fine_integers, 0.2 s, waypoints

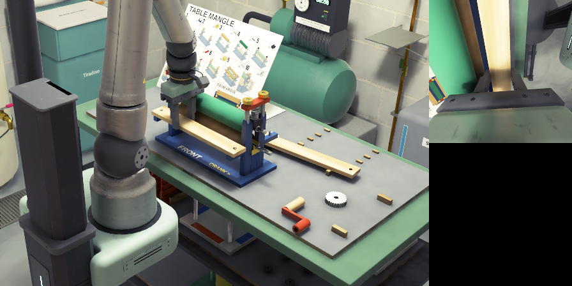R 354 151 117, 3 0 -100, -100 0 -3, 44. Base. Camera -645 -963 904, 62 61 -50, 71 -70 2
35367,15145,11688,-22029,22120,-334,4378,0,0,0

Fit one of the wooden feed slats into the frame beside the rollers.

35369,15137,11687,-21947,22060,-405,4979,0,-41,-1
